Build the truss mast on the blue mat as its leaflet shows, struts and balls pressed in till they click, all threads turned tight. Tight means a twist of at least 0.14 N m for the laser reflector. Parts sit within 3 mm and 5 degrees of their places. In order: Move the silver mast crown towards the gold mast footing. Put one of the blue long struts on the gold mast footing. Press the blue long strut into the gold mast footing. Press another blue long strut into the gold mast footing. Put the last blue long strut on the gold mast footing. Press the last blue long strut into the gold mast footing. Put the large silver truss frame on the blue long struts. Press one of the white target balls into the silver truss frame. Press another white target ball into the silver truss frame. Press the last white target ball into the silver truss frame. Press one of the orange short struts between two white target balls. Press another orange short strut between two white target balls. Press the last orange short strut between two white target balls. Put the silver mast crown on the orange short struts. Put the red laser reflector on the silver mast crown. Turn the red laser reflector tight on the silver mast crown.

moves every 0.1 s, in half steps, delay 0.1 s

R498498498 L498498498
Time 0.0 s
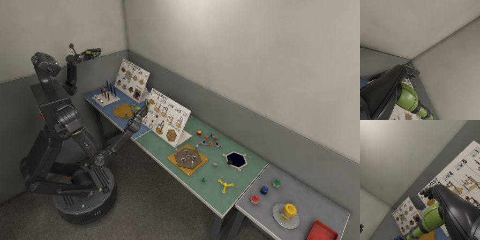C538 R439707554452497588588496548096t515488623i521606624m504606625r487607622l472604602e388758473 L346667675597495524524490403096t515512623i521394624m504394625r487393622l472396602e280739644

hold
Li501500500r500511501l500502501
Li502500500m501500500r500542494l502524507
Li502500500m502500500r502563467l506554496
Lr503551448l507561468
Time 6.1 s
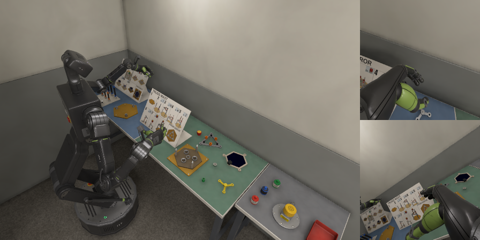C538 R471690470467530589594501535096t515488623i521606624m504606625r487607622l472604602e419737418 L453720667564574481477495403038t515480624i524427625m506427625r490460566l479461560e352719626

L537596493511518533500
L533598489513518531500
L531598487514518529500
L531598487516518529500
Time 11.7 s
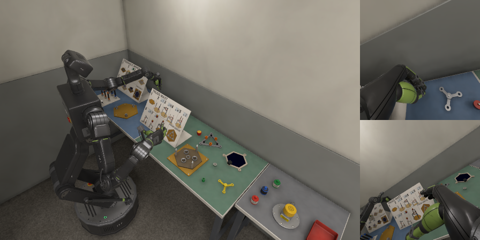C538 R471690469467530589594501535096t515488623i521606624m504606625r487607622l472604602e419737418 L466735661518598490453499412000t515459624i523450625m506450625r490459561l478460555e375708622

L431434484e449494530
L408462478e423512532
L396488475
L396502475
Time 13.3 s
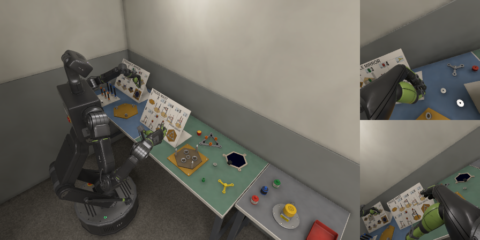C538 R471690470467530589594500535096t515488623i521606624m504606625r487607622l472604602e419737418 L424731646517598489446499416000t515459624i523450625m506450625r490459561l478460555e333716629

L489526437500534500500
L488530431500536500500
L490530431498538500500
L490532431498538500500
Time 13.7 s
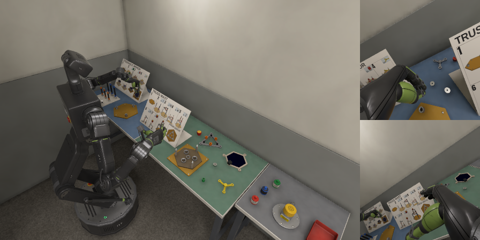C538 R471690470467530589594500535096t515488623i521606624m504606625r487607622l472604602e419737418 L422737633513598485429499430000t515459624i523450625m506450625r490459561l478460555e326718628

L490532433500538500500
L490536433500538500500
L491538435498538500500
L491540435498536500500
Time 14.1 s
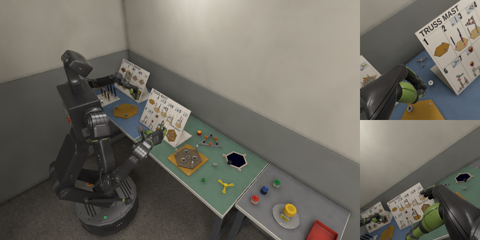C538 R471690469467530589594500535096t515488623i521606624m504606625r487607622l472604602e419737418 L419746616508598481410499456000t515459624i523450625m506450625r490459561l478460555e321720626

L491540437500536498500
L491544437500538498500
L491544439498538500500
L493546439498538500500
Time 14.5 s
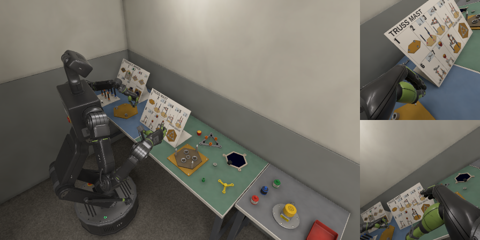C538 R471690469467530589594500535096t515488623i521606624m504606625r487607622l472604602e419737418 L418754604504598480402499479000t515459624i523450625m506450625r490459561l478460555e319723623

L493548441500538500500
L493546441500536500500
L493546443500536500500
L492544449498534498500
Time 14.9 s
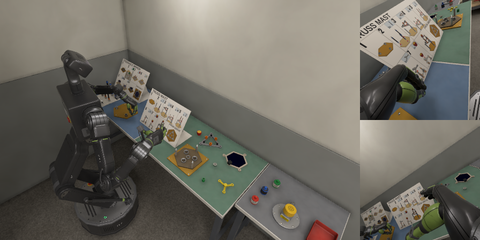C538 R471690469467530589594500535096t515488623i521606624m504606625r487607622l472604602e419737418 L416766590497598479401499510000t515459624i523450625m506450625r490459561l478460555e321727621

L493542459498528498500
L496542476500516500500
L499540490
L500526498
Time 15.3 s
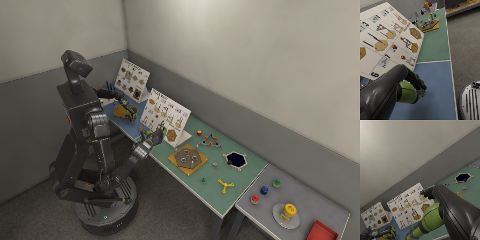C538 R471690469467530589594500535096t515488623i521606624m504606625r487607622l472604602e419737418 L415775584494598480403499524000t515459624i523450625m506450625r490459561l478460555e322730618

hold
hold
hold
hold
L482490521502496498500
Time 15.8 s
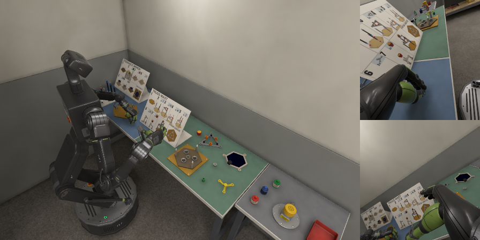C538 R471690469467530589594500535096t515488623i521606624m504606625r487607622l472604602e419737418 L415776584494598480403499523000t515459624i523450625m506450625r490459561l478460555e322731618

L464480543504492498500t500503500i501496501m500496500r500500501l501501501
L446470564504490498500t500513500i501487501m500484501r500500502l500500502
L438466575506490499500t500519500i502480500m500480500r500502503l500500502
L435464579508488501500t500518500i500485500m500483500r500501503l500500502
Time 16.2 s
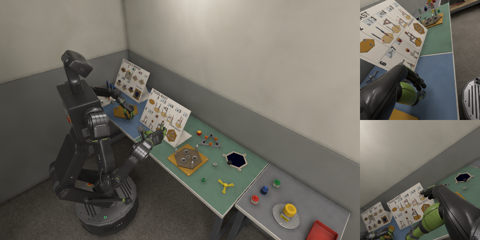C538 R471690469467530589594500535096t515488623i521606624m504606625r487607622l472604602e419737418 L405771596497599483401500517017t515469624i524438626m506436626r490460563l478460557e309719622

L435466579506488501500i499488500m500490500r500500502l500500502
R500498500 L435470581506488501500m500496500r500500502
L435474583508488501500t500501500r500499502l500500501
L433478583508488501500
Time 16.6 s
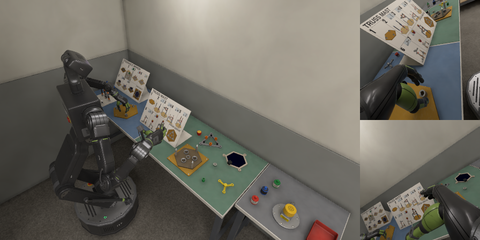C538 R471690470467530589594500535096t515488623i521606624m504606625r487607622l472604602e419737418 L389763616498599489400499506038t515480624i524427626m506427625r490460566l478460559e296694626

L433482583506488501500l501501501
L435488583506488501500
L435492583506486501500
L435492585508486501500
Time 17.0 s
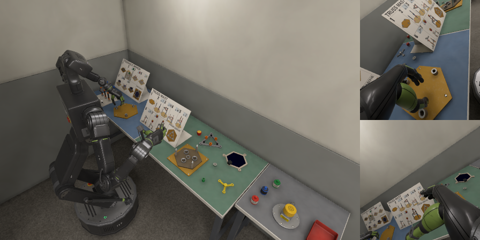C538 R471690469467530589594500535096t515488623i521606624m504606625r487607622l472604602e419737418 L375760635499600495400499496038t515480624i523426626m506427625r490459567l479461560e294668625

L437492583508488499500
L446494570506490501500
L457496555504492500500
L475498530
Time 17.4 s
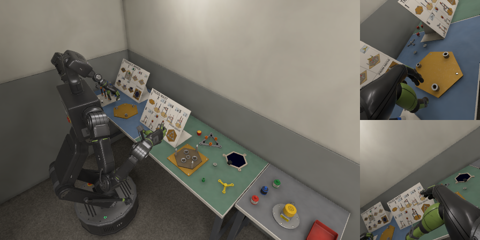C538 R471690470467530589594500535096t515488623i521606624m504606625r487607622l472604602e419737418 L363759649500600499401500489038t515480624i523426626m506427625r490459567l479461560e290664621

L493500509
hold
hold
hold
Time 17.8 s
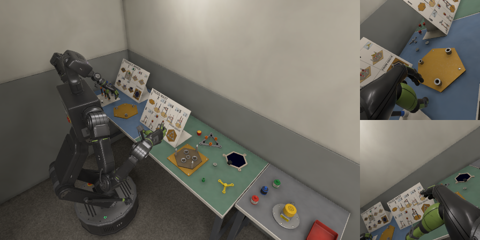C538 R471690470467530589594500535096t515488623i521606624m504606625r487607622l472604602e419737418 L363759649499600499401499489038t515480624i523426626m506427625r490459567l479461560e289664621

L500498500
B500500497
B499502487
B497505472
B496507457
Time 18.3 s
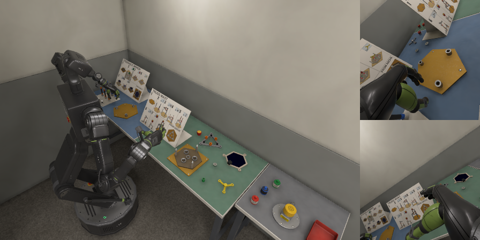C538 R468690464472530591596501530096t515488623i521606624m504606625r487607622l472604602e415737416 L370759649499600499400499495038t515480624i523426626m506427625r490459567l479461560e293664624

B495509446
B495510437
B494511430
B494512426
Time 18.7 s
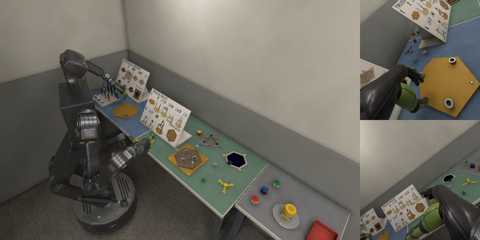C538 R452690446490530595599500510096t515488623i521606624m504606625r487607622l472604602e393737410 L392759647499600499401499514038t515480624i523426626m506427625r490459567l479461560e311664636

B494512427
B495511431
B495510437
B495509446
